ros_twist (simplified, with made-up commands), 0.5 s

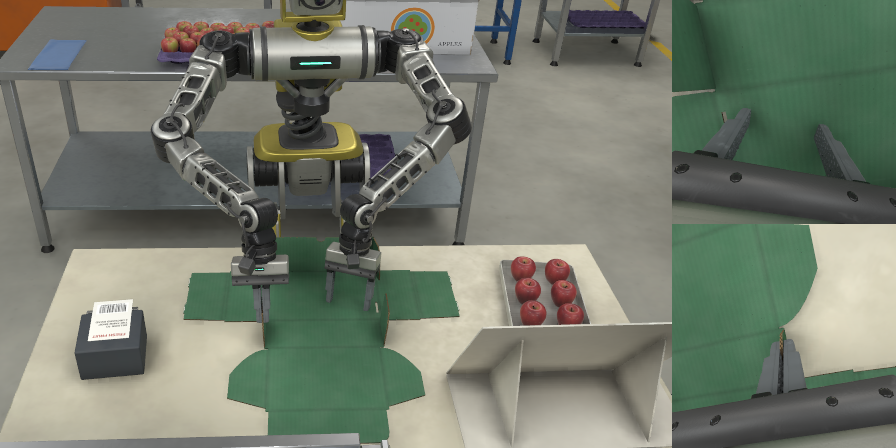R 615 -152 68, 34 1 -94, -8 -100 -4, 2. L 523 37 17, 21 -9 -97, -42 -91 0, 74. Base. Camera 1730 -169 1062, -81 12 -57, 12 99 3

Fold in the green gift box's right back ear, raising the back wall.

right_twist: {linear: {x: -0.040, y: 0.005, z: 0.026}, angular: {x: -0.03, y: 0.08, z: 0.01}}
right_gripper: {position: 0.000}
left_twist: {linear: {x: 0.000, y: 0.000, z: 0.000}, angular: {x: 0.00, y: 0.00, z: 0.00}}
left_gripper: {position: 0.075}
cmd_vel: {linear: {x: 0.000, y: 0.000}, angular: {z: 0.000}}
